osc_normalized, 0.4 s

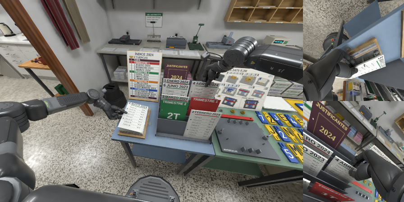R 570 -221 272, -5 0 -100, 100 0 -5, 7, tips 15 35 125, 24 57 126, 6 56 126, -10 41 66, -22 39 59. L 459 243 65, 4 -98 -19, 12 -18 98, 0, tips 15 -39 125, 24 -51 126, 6 -53 125, -10 -43 56, -22 -41 51. Base. Head 8 45. Camera 73 12 600, 70 10 -71, 14 -99 0

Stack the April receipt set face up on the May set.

[-0.032, -0.007, 0.013, -0.004, 0.106, -0.020, 1.00, 0.003, 0.048, -0.014, -0.007, -0.026, -0.006, 0.001, -0.024, -0.011, 0.000, 0.000, -0.007, 0.000, 0.000, 0.000, -0.001, -0.005, -0.027, 0.439, -0.006, 0.006, 1.00, 0.000, 0.000, 0.000, 0.000, 0.000, 0.000, -0.001, -0.004, 0.006, 0.000, 0.000, 0.000, 0.000, 0.000, 0.000, 0.000, 0.000, 0.000, 0.000, 0.000]
